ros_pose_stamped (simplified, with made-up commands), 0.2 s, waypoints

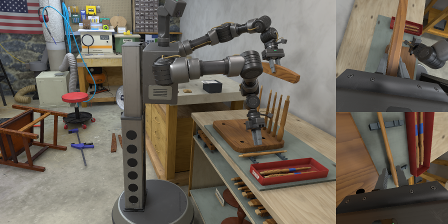R 550 -230 82, 13 -51 -85, 21 -82 53, 24. L 671 6 408, 14 -54 -83, -97 -25 0, 24. Base. Camera 110 -1376 680, -2 93 -36, 100 3 2
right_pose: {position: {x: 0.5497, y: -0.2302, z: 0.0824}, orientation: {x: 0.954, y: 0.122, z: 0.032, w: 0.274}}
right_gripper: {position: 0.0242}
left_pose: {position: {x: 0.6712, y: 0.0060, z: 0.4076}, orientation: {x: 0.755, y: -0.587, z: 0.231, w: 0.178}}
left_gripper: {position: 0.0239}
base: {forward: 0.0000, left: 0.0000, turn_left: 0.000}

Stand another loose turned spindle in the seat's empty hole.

right_pose: {position: {x: 0.5508, y: -0.2322, z: 0.0782}, orientation: {x: 0.953, y: 0.122, z: 0.032, w: 0.274}}
left_pose: {position: {x: 0.6707, y: 0.0067, z: 0.4085}, orientation: {x: 0.754, y: -0.588, z: 0.231, w: 0.178}}
left_gripper: {position: 0.0000}
